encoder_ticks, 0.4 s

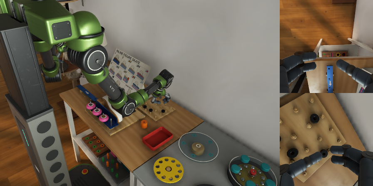R joints 0 23 80 21 -112 38, 637 -191 74, 38 -4 -92, 75 -57 33, 16, tips 0 -17 129, 12 16 130, -12 16 131. L joints 60 17 106 39 -105 125, 376 600 182, 0 -1 -100, 98 -20 0, 39, tips 0 28 129, 12 -27 131, -12 -27 131. Torso joints 658. Base. Camera -333 -908 960, 60 57 -56, 71 -71 3
2051,2308,2953,2290,768,2478,16,0,-17,129,12,16,130,-12,16,131,2735,2241,3255,2495,858,3468,39,0,28,129,12,-27,131,-12,-27,131,658,0,0,2048

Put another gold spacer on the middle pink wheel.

1960,2291,2955,1941,762,1949,16,0,-17,129,12,16,130,-12,16,131,2735,2241,3254,2495,858,3468,39,0,28,129,12,-27,131,-12,-28,131,658,0,0,2048
